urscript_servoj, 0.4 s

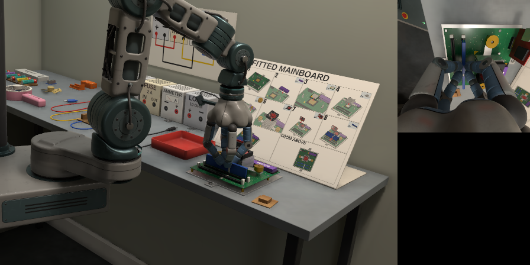R joints 59 -58 -3 126 0 54 23, 438 -149 56, 5 0 -100, 91 -42 4, 11, tips 0 -15 156, 15 0 157, 0 15 157, -16 0 157. Torso joints 488. Base. Camera -236 -1089 469, 50 81 -29, 86 -50 9
servoj([1.0339, -1.0190, -0.0534, 2.2046, 0.0072, 0.9452, 0.4087])
rq_move(237)
set_thumb([0.000, -0.015, 0.156])
set_index([0.015, 0.000, 0.157])
set_middle([0.000, 0.015, 0.157])
set_ring([-0.016, 0.000, 0.157])
set_torso([0.488])
set_base([0.000, 0.000, 0.0000])

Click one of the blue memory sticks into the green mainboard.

servoj([1.0349, -1.0186, -0.0515, 2.2073, 0.0063, 0.9427, 0.4083])
rq_move(230)
set_thumb([0.000, -0.017, 0.156])
set_index([0.019, 0.000, 0.156])
set_middle([0.000, 0.018, 0.156])
set_ring([-0.018, 0.000, 0.156])
set_base([0.000, 0.000, 0.0001])
